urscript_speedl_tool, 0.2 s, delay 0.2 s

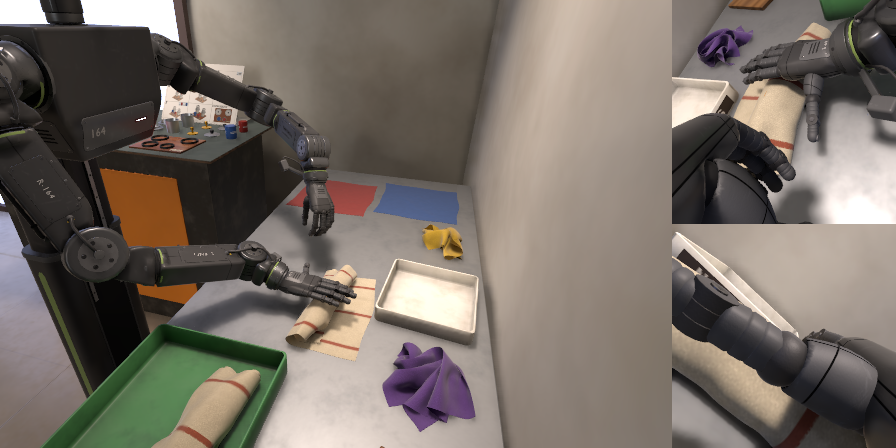R -12 579 666, 49 86 -13, 83 -50 -23, 81, tips 102 1 27, 22 116 85, 4 129 86, -15 120 84, -32 103 72. L -57 471 850, -25 97 7, -48 -19 85, 33, tips 13 -16 104, 18 -62 105, 3 -62 105, -11 -62 102, -23 -64 91. Base. Camera 1383, 1 48 88, 100 -3 0

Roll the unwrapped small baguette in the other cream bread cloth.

speedl(in_tool([-0.005, -0.072, -0.035, -0.13, 0.00, -0.01]), a=5) # right
rq_move(0) # right
set_thumb([0.000, 0.000, 0.000]) # right
set_index([0.000, 0.000, 0.000]) # right
set_middle([0.000, 0.000, 0.000]) # right
set_ring([0.000, 0.000, 0.000]) # right
set_little([0.000, 0.000, 0.000]) # right
speedl(in_tool([0.000, 0.000, 0.000, 0.00, 0.00, 0.00]), a=5) # left
rq_move(151) # left
set_thumb([0.000, 0.000, 0.000]) # left
set_index([0.000, 0.000, 0.000]) # left
set_middle([0.000, 0.000, 0.000]) # left
set_ring([0.000, 0.000, 0.000]) # left
set_little([0.000, 0.000, 0.000]) # left
set_base([0.000, 0.000, 0.00])
